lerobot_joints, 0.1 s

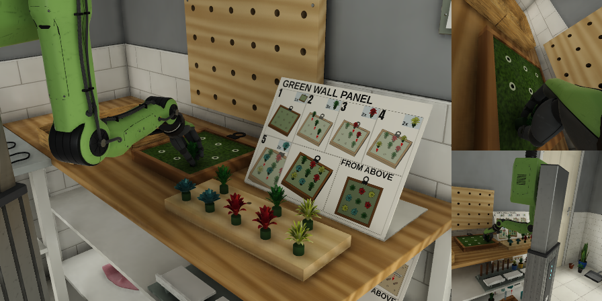R joints -8 0 99 -45 -31, 465 -174 51, 21 -31 -93, 91 41 7, 12, tips 15 33 124, 21 62 125, 3 57 124, -13 53 120. Torso joints 811. Base. Camera -597 -780 549, 84 40 -36, 41 -91 -4
{"j1.pos": -8.2, "j2.pos": -0.1, "j3.pos": 99.4, "j4.pos": -45.4, "j5.pos": -30.9, "grip.pos": 12, "thumb_x.pos": 14.7, "thumb_y.pos": 32.7, "thumb_z.pos": 123.6, "index_x.pos": 20.6, "index_y.pos": 61.6, "index_z.pos": 125.4, "middle_x.pos": 2.8, "middle_y.pos": 56.9, "middle_z.pos": 123.9, "ring_x.pos": -12.6, "ring_y.pos": 53.4, "ring_z.pos": 120.5, "t1.pos": 810.5, "forward.pos": 0.0, "left.pos": 0.0, "turn_left.pos": 0.0}

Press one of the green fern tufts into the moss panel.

{"j1.pos": -7.9, "j2.pos": -0.1, "j3.pos": 100.1, "j4.pos": -46.9, "j5.pos": -31.0, "grip.pos": 0, "thumb_x.pos": 18.9, "thumb_y.pos": 61.6, "thumb_z.pos": 111.5, "index_x.pos": 19.8, "index_y.pos": 43.7, "index_z.pos": 118.9, "middle_x.pos": 4.7, "middle_y.pos": 49.6, "middle_z.pos": 121.5, "ring_x.pos": -12.0, "ring_y.pos": 51.9, "ring_z.pos": 119.8, "t1.pos": 810.3, "forward.pos": 0.1, "left.pos": 0.0, "turn_left.pos": 0.0}
